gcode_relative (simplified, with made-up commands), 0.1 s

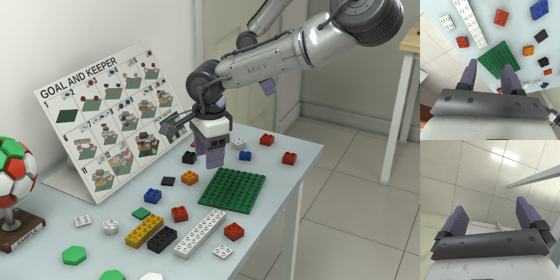R -102 -193 773, -37 36 -85, 37 90 22, 94. L 289 377 911, 0 0 -100, 12 -99 0, 48. Base. Camera 558 1272 1492, -25 -83 -50, -96 29 -1

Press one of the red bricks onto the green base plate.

M100 (base) 6.2 6.3 -1.7
